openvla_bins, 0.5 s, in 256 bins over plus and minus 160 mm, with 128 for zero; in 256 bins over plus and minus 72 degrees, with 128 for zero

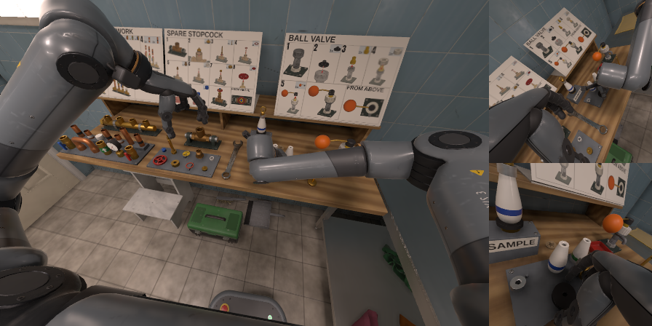R 104 11 664, -14 49 86, 90 -29 31, 34, tips 17 12 124, 27 81 125, 6 44 75, -13 40 67. L -145 -97 413, 0 69 72, -66 54 -52, 75, tips 17 -1 123, 28 -92 125, 6 -92 125, -13 -40 67. Camera 515, 0 -69 -73

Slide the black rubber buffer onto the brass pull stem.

128 132 133 128 128 128 91 128 128 128 128 128 128 128 128 128 128 128 128 128 128 128 128 128 128 200 128 128 128 128 128 128 128 128 128 128 128 128
